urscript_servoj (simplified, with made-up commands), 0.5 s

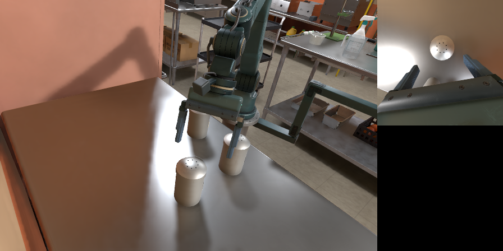R joints -12 16 97 -2 46 -3, 493 115 134, 34 10 -93, 28 -96 0, 110. Camera 892 314 496, -69 -43 -58, -58 81 10
servoj([-0.2137, 0.2803, 1.6931, -0.0346, 0.8047, -0.0453])
rq_move(1)

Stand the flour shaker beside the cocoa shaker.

servoj([-0.3266, 0.0207, 1.9823, -0.0132, 0.7875, -0.0129])
